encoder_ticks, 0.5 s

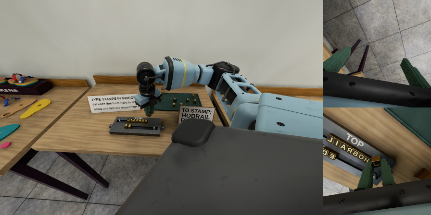R joints 109 66 -79 114 -92 94 56, 455 -341 76, 1 0 -100, -16 -99 0, 17. L joints 149 55 -87 106 -62 112 -122, 419 285 313, 0 0 -100, 0 100 0, 110. Torso joints 405. Base. Head -52 41. Camera 166 -67 458, 46 -59 -66, -79 -61 0
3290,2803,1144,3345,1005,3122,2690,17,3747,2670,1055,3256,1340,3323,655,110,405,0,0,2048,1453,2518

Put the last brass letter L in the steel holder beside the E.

3295,2647,1136,3305,988,3127,2314,0,3749,2669,1056,3256,1341,3324,656,110,404,0,0,2048,1454,2518
